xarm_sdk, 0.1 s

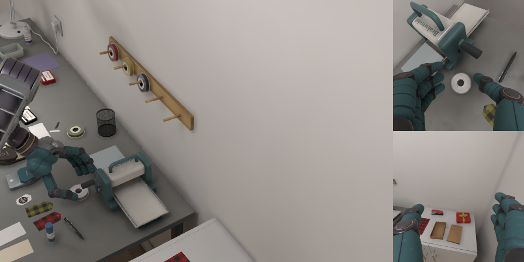R 624 82 576, 60 77 -23, 80 -60 7, 202, tips 0 -119 232, 37 116 235, 0 116 235, -37 116 235. L -7 911 74, 61 15 -78, -6 -97 -23, 86, tips 0 59 232, 37 -56 234, 0 -56 234, -37 -56 234. Camera 632 -354 1539, -11 74 -66, 98 19 4
right.set_servo_cartesian([624.2, 81.5, 575.8, 161.7, -76.2, 70.7])
right.set_gripper_position(850)
right.move_thumb(0.0, -119.0, 232.1)
right.move_index(36.8, 116.3, 234.7)
right.move_middle(0.0, 116.3, 234.7)
right.move_ring(-36.8, 116.3, 234.7)
left.set_servo_cartesian([-6.5, 910.8, 74.3, -163.4, -35.5, -13.1])
left.set_gripper_position(364)
left.move_thumb(0.0, 58.9, 231.7)
left.move_index(36.8, -55.7, 234.2)
left.move_middle(0.0, -55.7, 234.2)
left.move_ring(-36.8, -55.7, 234.2)

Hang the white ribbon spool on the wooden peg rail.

right.set_servo_cartesian([624.2, 81.4, 575.6, 161.5, -76.4, 70.8])
left.set_servo_cartesian([-5.9, 911.6, 58.6, -162.9, -35.2, -13.0])
left.set_gripper_position(365)
left.move_thumb(0.0, 59.0, 231.6)
left.move_index(36.9, -56.1, 234.3)
left.move_middle(0.0, -56.1, 234.3)
left.move_ring(-36.9, -56.2, 234.3)
